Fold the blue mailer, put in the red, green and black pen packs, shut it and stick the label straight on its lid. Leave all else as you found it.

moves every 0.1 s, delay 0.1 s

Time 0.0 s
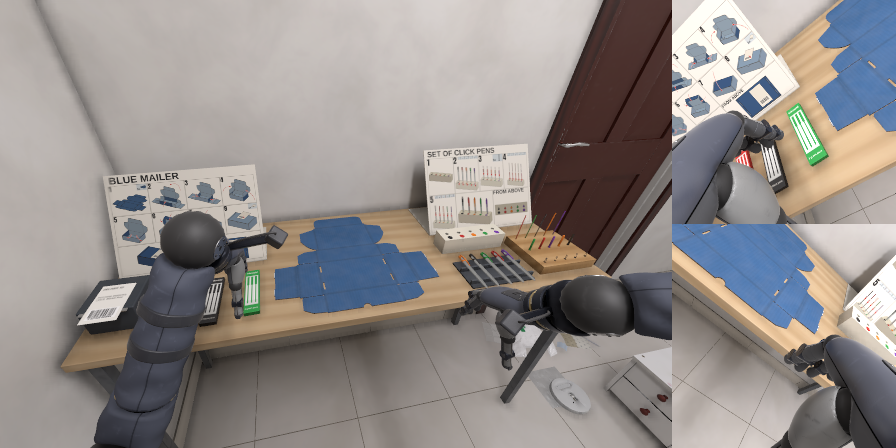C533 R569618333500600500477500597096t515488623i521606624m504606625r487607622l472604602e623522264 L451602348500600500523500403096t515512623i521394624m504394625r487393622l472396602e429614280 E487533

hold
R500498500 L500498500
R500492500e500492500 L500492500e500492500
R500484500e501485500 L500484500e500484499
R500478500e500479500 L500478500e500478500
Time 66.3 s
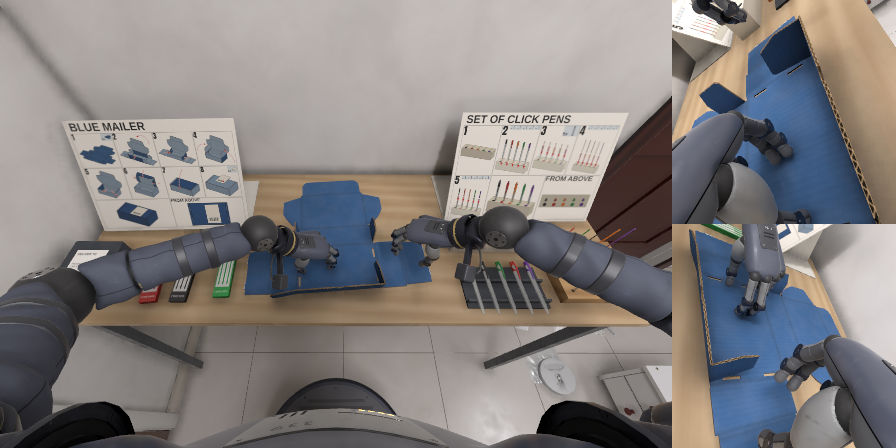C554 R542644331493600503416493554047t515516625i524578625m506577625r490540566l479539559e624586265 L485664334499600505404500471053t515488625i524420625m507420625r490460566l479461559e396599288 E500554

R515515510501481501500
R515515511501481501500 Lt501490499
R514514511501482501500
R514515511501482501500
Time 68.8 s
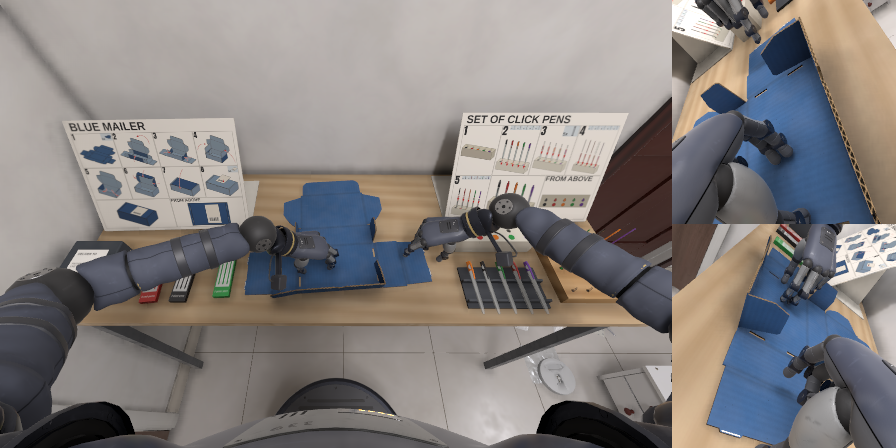C554 R554657338487599501401487510047t515505623i515590626m506544574r490540566l479539559e618592272 L485664333500600506404501471052t515487624i524419626m507420625r490460566l479461559e395599287 E500554

R504510508t500505491i501490483
R504510507500500502500t500504494i500497492 Li501493500
R503511507500500502500t500500499i500501500
R502511507500500502500t500505498i500498501m500500499r500500499
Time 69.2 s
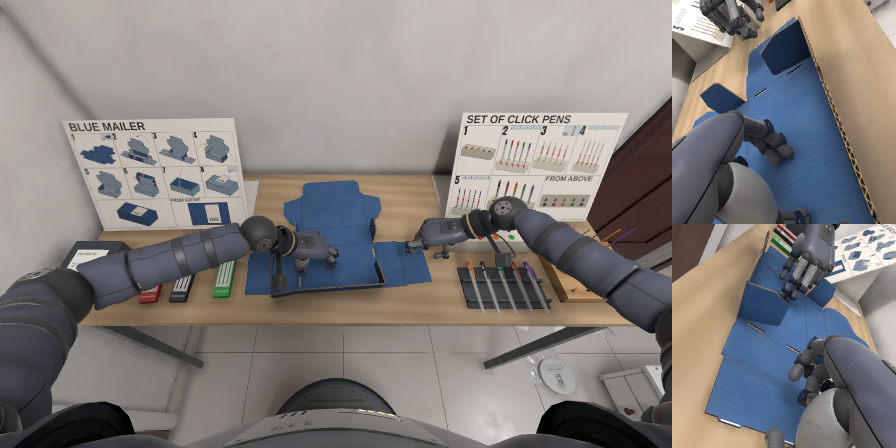C554 R555661340483599502402483510032t516515609i516579609m506544574r490540566l479539559e616594272 L485664333499600505404501471052t515487625i524419626m507420625r490460566l479461559e395599288 E500554

R502509506500500502500t500501499i500498497m500500499r500500501
R501507505t500503500i500496499r499500500e498500502 Lt501489499
R501506504t500499500i500500498m500500501r500500501
R501506504500500501500m500500501
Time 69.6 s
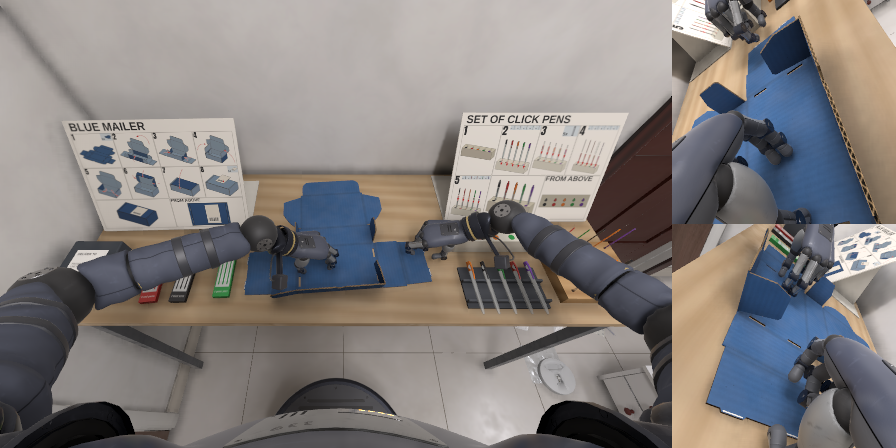C554 R555664341481598502402481510028t516517607i516577609m506544574r490540566l479539559e615596273 L485664334499600505404500471053t515487625i524419625m507420625r490460566l479461559e396599288 E500554

R500506503
R500506503
R501507503499500501500t500499500
R501507503
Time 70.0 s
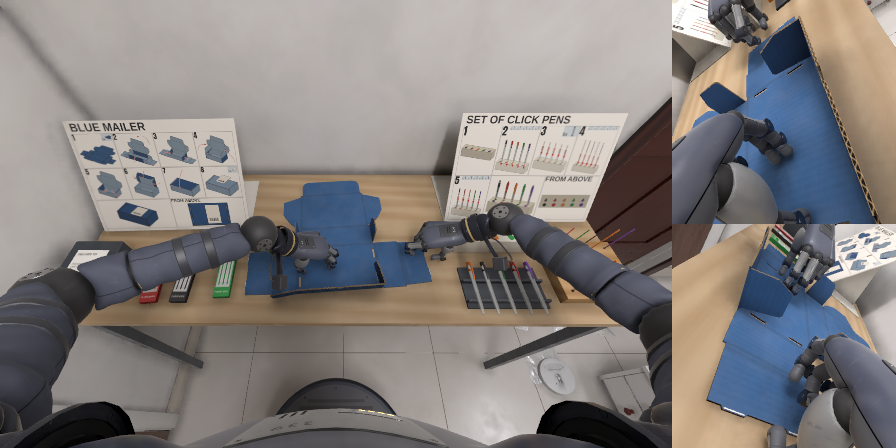C554 R555666341480598503403480509029t516517607i516578608m506544574r490540566l479539559e614597273 L485665334499600505404501471053t515487624i524419625m507420625r490460566l479461559e396599288 E500554

R500506503
R500506502500500501500
R501507502 Li500493501
R501506503
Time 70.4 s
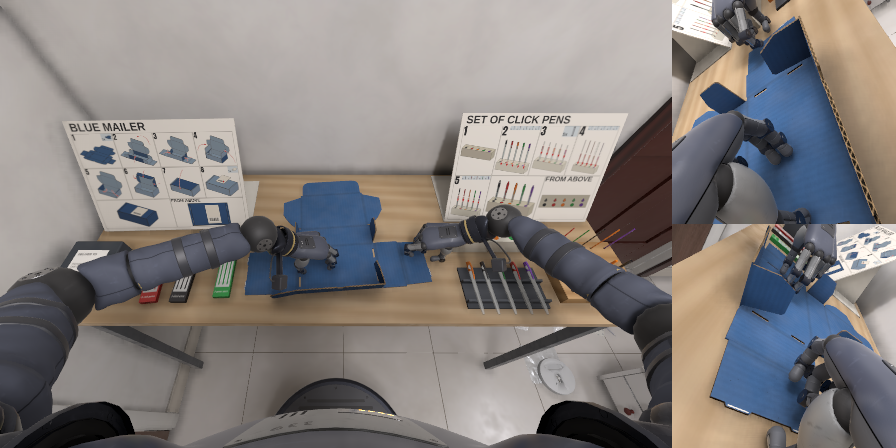C554 R555668341478598502403478509030t516516607i516578608m506544575r490540566l479539559e613598273 L485665334499600505404501471053t515487624i524419625m507420625r490460566l479461559e396599288 E500554

R500504504 Li500494501
hold
hold
R495504502
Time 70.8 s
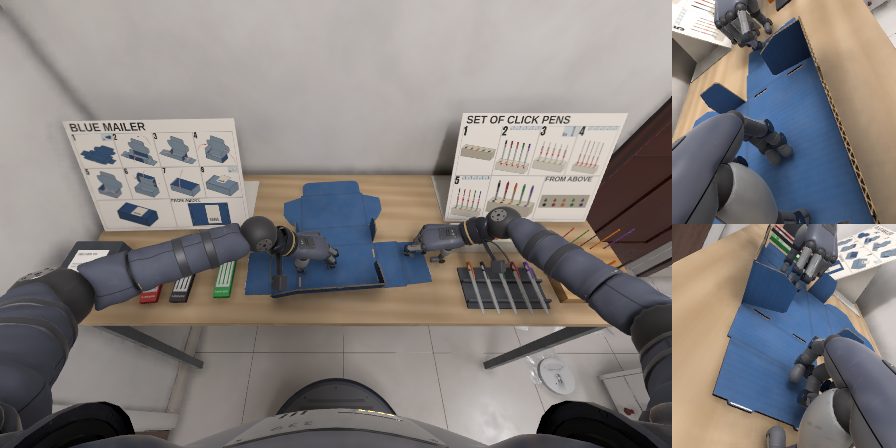C554 R555668341478598503403478510030t516516607i516578608m506544575r490540566l479539559e613599273 L485665334499600506404501471053t515487624i524420626m507420625r490460566l479461559e396599288 E500554

R489503502
R488503502499500501500 L501521500
R491503502 L504521500
R494503502500500505500 L504521500
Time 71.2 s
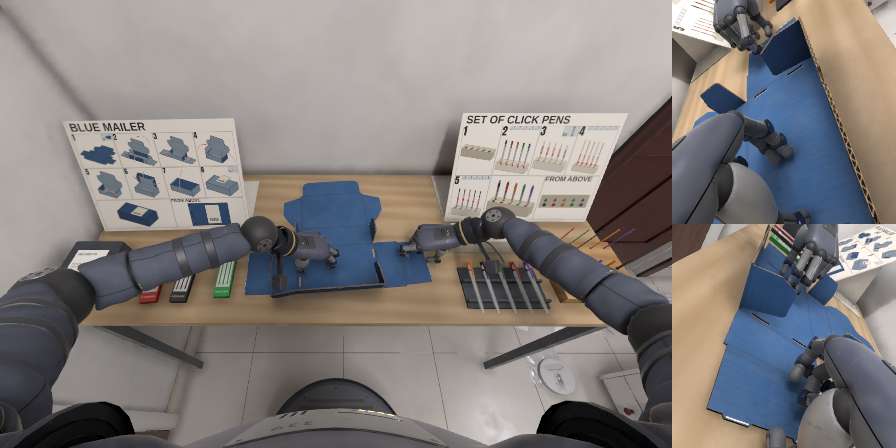C554 R552668341478598503403478510031t516515607i516578608m506544575r490540566l479539559e612599274 L486665334499600506404501471053t515488624i523421625m507420625r490460566l479461559e396599288 E500554

R495502502500500509500t500502499 Lt502486499
R496502501500500510500t500503499 Lt502484499i501489500
R495501502500499510500t500504499 Li501487500
R494497502500499507500 Lt502483499i501486500
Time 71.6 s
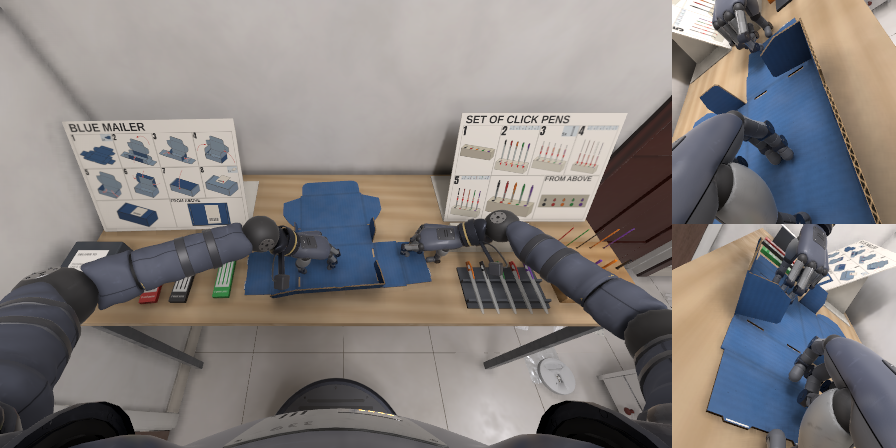C554 R551667341469595504406469510032t515514607i516578608m506544575r490540566l479539559e611601272 L486665334499600506404501471053t514490624i523424625m507420625r490460566l479461559e396600288 E500554

R492492502t501505498 Li501486501
R488486502499500498500 Lt503482499i501485501
R483483502499500494500t501506497e509486504 L499520499m499500500
R476482501498500491500 Lt503481498i502484501
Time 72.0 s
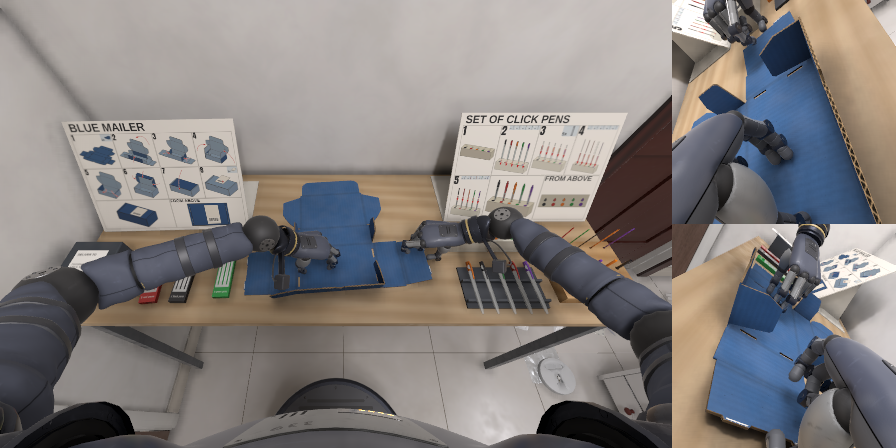C554 R550662341469595504405469509032t516514608i516578608m506544575r490540566l479539559e612600271 L486665334498600506404500471053t514489624i523423624m507420625r490460566l479461559e396600288 E500554

R475486501498500491500t501506498 Li502483501
R494499502498500494500 L497521499t503481498i502483501
R518516504499500497500t500504498 L495521499i502482501
R527528504499500500500t500501499
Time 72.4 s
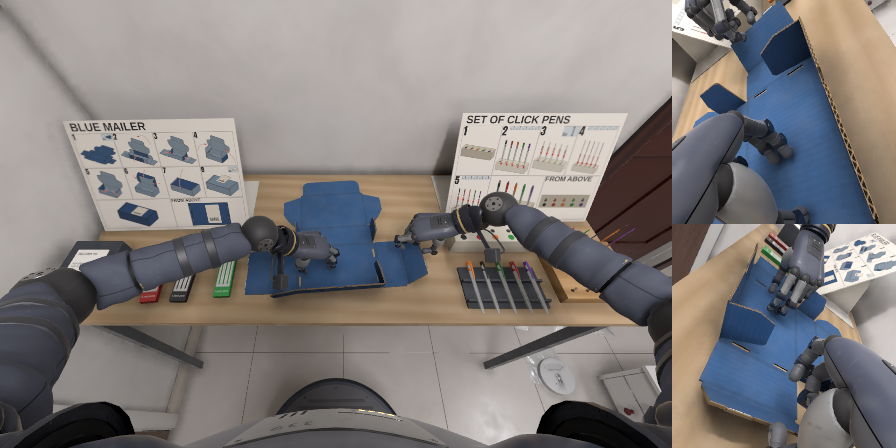C554 R549658341481598503402481510027t517519606i516578608m506544575r490540566l479539559e616594275 L486665334500600506404501471049t515483624i524419625m506420625r490460566l479461559e397599288 E500554

R522530504499500502500t499498501 Lt502488499
R511524503500500503500t499496502 Lt501491499
R504516503500500503500 Lt501492499i500489499
R501509503
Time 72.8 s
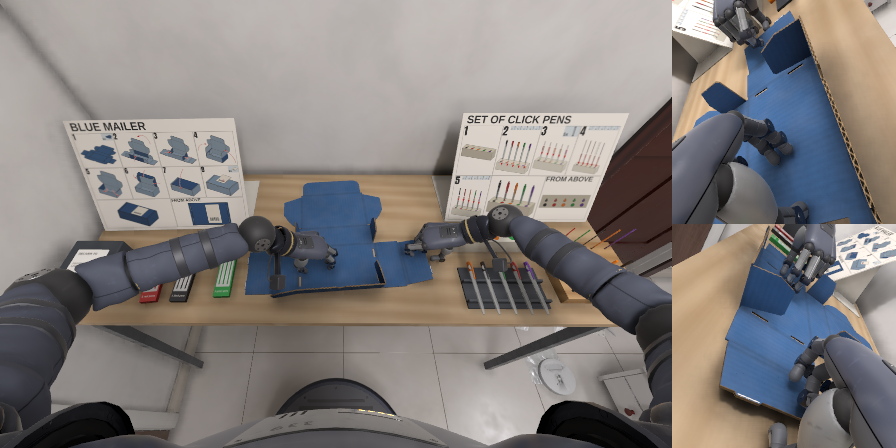C554 R555667341478598503403478510028t516518607i516578608m506544575r490540566l479539559e614598273 L485664334500600506404502472048t516481624i525417626m506420625r490460566l479461559e395599287 E500554

Rt500499500 Lt501494500
Lt501495500i500490500
Lt501495501i500491500
R500503503 Lt501496501
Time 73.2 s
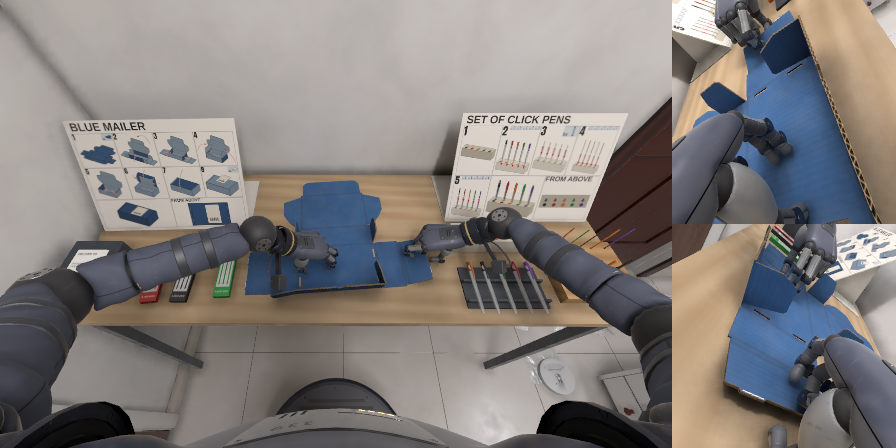C554 R555668341478597503403477510028t515517607i516578608m506544575r490540566l479539559e613599273 L485665334499600506404501472049t515482624i524418625m506420625r490460566l479461559e395599288 E500554

R496503503500500499500t501498500 Lt501496501i500491500
R490502502 Lt501496500i500494500
R487501501499500499500t501498500 L498521499t501496500i500495500
R487499502 Lt501496500i500496500
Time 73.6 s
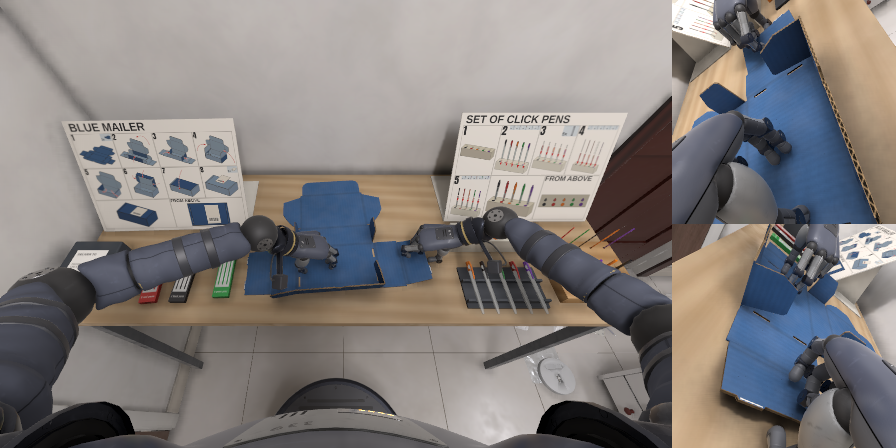C554 R552668341479598503403479510030t516516607i516578608m506544575r490540566l479539559e612599273 L485664334499600505404500471052t515484624i524415625m506420625r490460566l479461559e396599288 E500554

R491491503499500499500t500499500 Lt501497500
R494485502499500498500t499501500e507489503 Lt501497501i500498501
R493481502500500496500 Lt501497501i500498501
R490481502499500494500 Lt501497501i500498501
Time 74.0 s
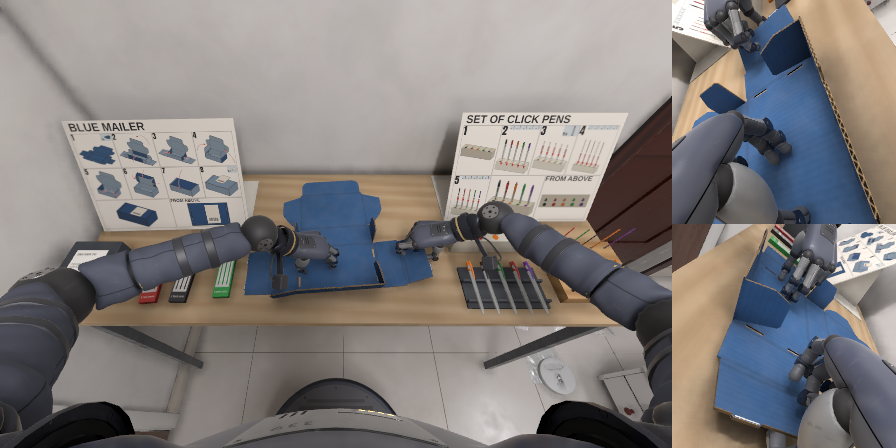C554 R549663341482598502402482510030t516515607i516578608m506544575r490540566l479539559e613597274 L486664334499600506404501471053t515485624i524417625m506420625r490460566l479461559e396599288 E500554

R486480502499500492500 Li500498500
R481480502499500491500 Lt501497500i500499500
R474481502498500489500
R469482501498500487500
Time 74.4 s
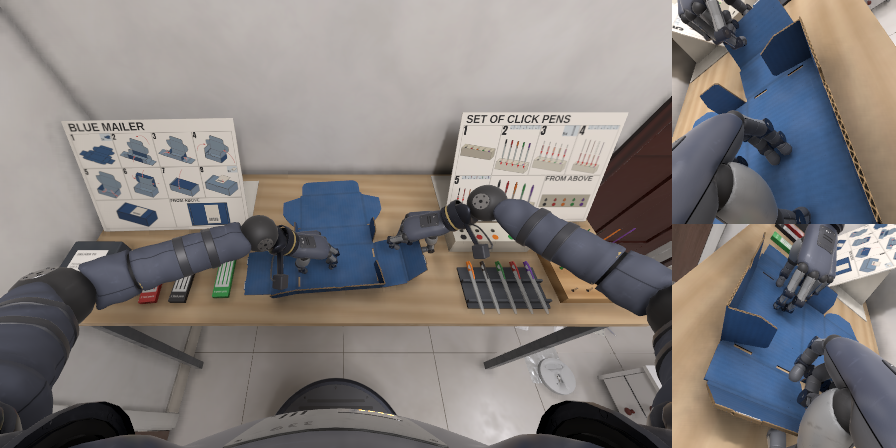C554 R543654340494600501401494510030t516516607i516578608m506544575r490540566l479539559e614591278 L486664334499600506404500471053t515486625i524417625m506420625r490460566l479461559e395599288 E500554

R464484500498500487500t500501499 Lt501497500i500500501
R461488500498500488500
R461494500499500490500
R469499500499500492500 Li500501500
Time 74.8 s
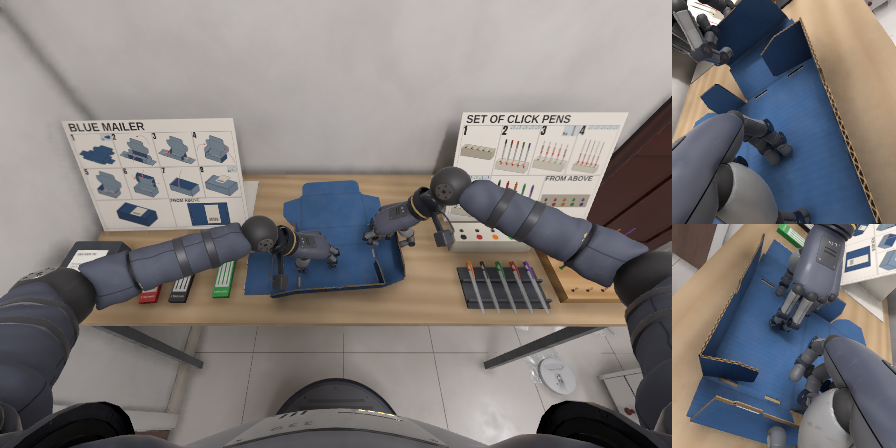C554 R528647339512599499401512510030t516516607i516578608m506544575r490540566l479539559e608589288 L486664334500600506404501471053t515487624i524418626m506420625r490460566l479461559e396599288 E500554

R497497499
R527492500500499501500
R545492498503498507500e536486472 Li500502500
R548495496505496511500 Li500503500
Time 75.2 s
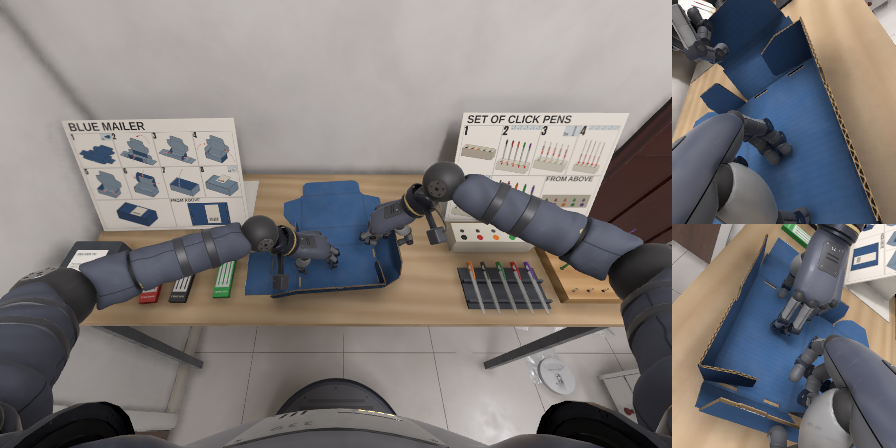C554 R531644338515599500402515509029t516517607i516578608m506544575r490540566l479539559e606588290 L486664333499600506404501471053t515486624i524417625m506420625r490460566l479461559e396599287 E500554

R548497496506496513500t501499500
R547498497506496513500 Li500503501
R547498497506495513500t500499500
R544498497506495513500 Li500504501
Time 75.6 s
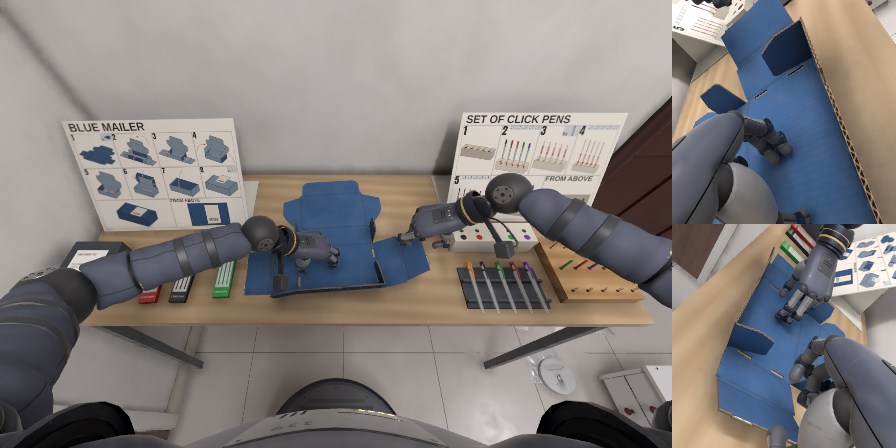C554 R550642335496599510400496504029t516516607i516578608m506544575r490540566l479539559e622583274 L486664334499600506404501471054t515487624i524418625m506420625r490460566l479461559e396599288 E500554

R528499500504497508500 Lt500496501
hold
R499502503 Li500503500
hold
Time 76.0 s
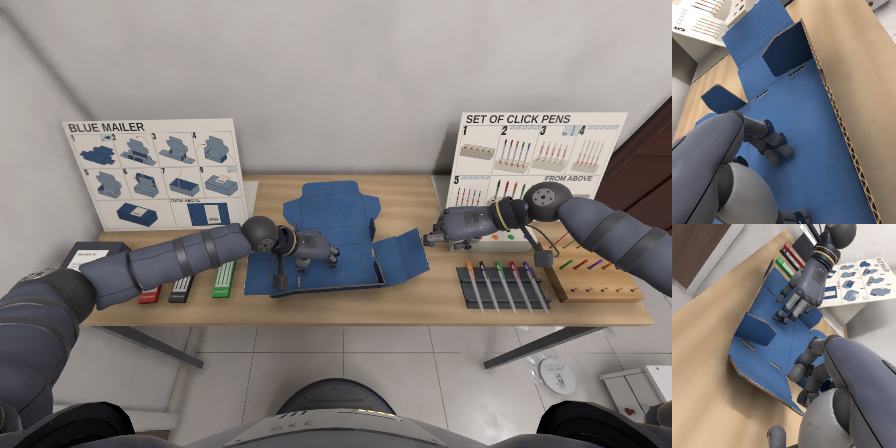C554 R560641334486598515401486500030t516516607i516578608m506544575r490540566l479539559e627580264 L486664334500600506404501471054t515488625i524419626m506420625r490460566l479461559e395599288 E500554

Li500504499
Lt500495500
R499502503
R498503503499500500500
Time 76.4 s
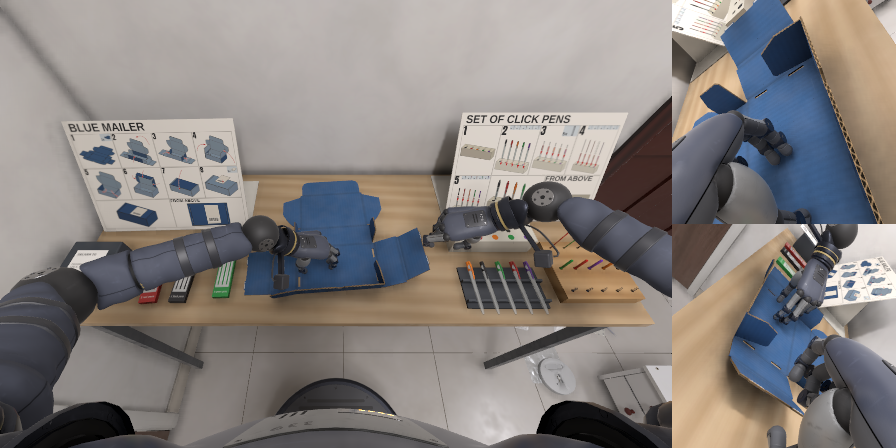C554 R560641334486598515401486500030t516516607i516578608m506544575r490540566l479539559e627580264 L486664334499600506404500471054t515487625i524419625m506420625r490460566l479461559e396599288 E500554

hold
Li499505500
Li499506500
hold
Rt500499501i500501501
Rt501496508i501507510m500501511
Rt503487515i502517516m499514534 Lt501494500i500507500
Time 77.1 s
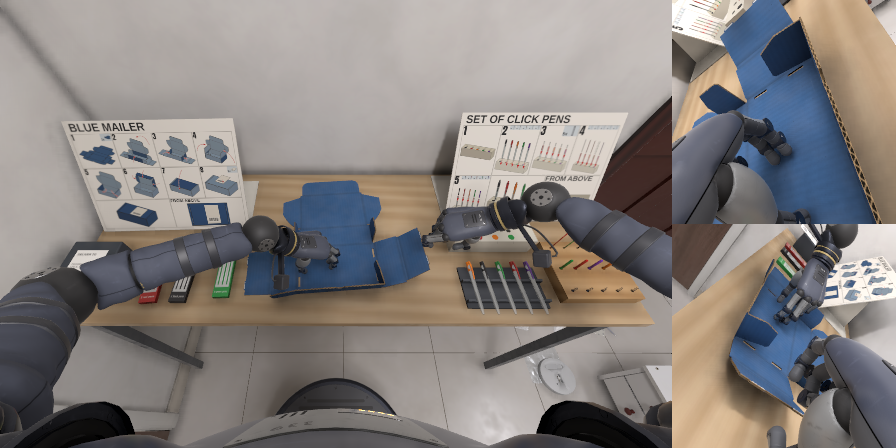C554 R559642334486598514401486500030t516516607i516579609m506544575r490540566l479539559e626580265 L486665334499600506404500471054t515487624i523418625m506420625r490460566l479461559e396599288 E500554

Rt499478515i505524514m499537547 Li500507501
Rt500477508i507519506m500557537
Rt499485502m501544517
Rt499494500m501526502 Li500507500
